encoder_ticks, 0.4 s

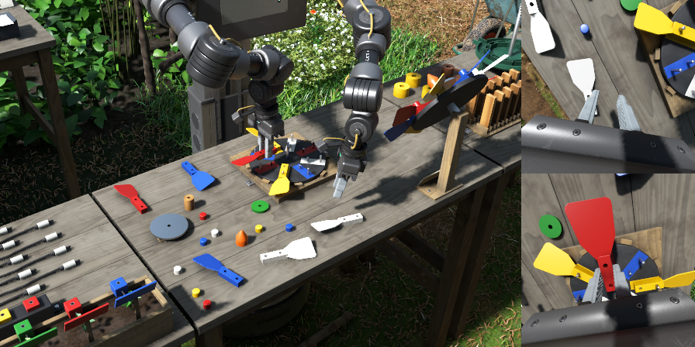R joints 84 7 -117 119 -69 -19 104, 348 -82 91, 0 0 -100, -99 -12 0, 19. L joints 79 -7 -106 40 -69 16 16, 588 5 87, -12 -18 -98, -83 55 0, 33. Torso joints 883. Base. Camera 1664 -813 1119, -71 38 -59, 48 88 0
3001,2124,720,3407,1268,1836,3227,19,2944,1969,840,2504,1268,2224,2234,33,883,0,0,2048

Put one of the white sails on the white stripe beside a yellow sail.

2985,2123,713,3389,1274,1823,3217,0,2903,1893,673,2249,1389,2421,2431,33,883,0,0,2048
